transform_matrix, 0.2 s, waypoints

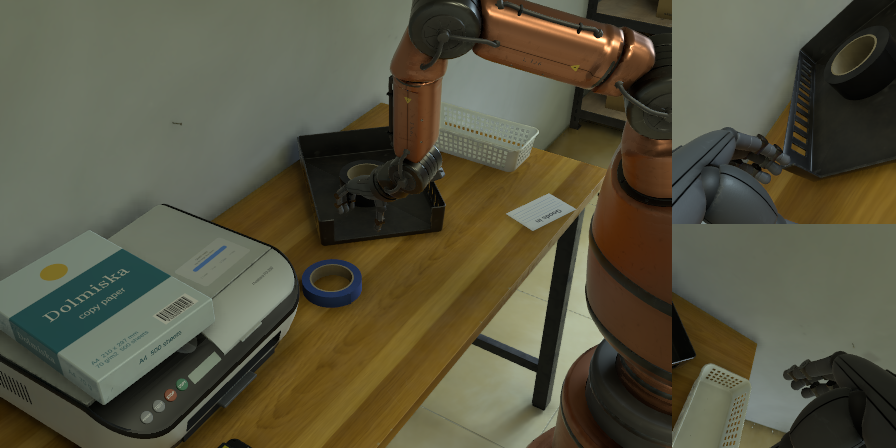R 609 52 293, 0 0 -100, 100 0 0, 81, tips 13 -10 103, 18 89 104, 3 90 105, -11 90 102. L 412 442 105, 16 4 -99, -95 -27 -16, 61, tips 13 -3 104, 17 -76 105, 4 -76 106, -10 -76 102. Camera -659 1043 962, 73 -37 -58, -47 -88 -3
right matrix: 0.001 1.000 -0.001 0.609 1.000 -0.001 0.000 0.052 0.000 -0.001 -1.000 0.293; gripper: 0.081; thumb: 0.013 -0.010 0.103; index: 0.018 0.089 0.104; middle: 0.003 0.090 0.105; ring: -0.011 0.090 0.102
left matrix: 0.268 -0.951 0.155 0.412 -0.963 -0.265 0.040 0.442 0.003 -0.160 -0.987 0.105; gripper: 0.061; thumb: 0.013 -0.003 0.104; index: 0.017 -0.076 0.105; middle: 0.004 -0.076 0.106; ring: -0.010 -0.076 0.102

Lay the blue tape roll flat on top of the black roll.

right matrix: 0.001 1.000 0.000 0.609 1.000 -0.001 0.000 0.052 0.000 0.000 -1.000 0.293
left matrix: 0.278 -0.950 0.142 0.374 -0.961 -0.275 0.036 0.477 0.005 -0.147 -0.989 0.101; thumb: 0.013 -0.002 0.104; index: 0.017 -0.077 0.105
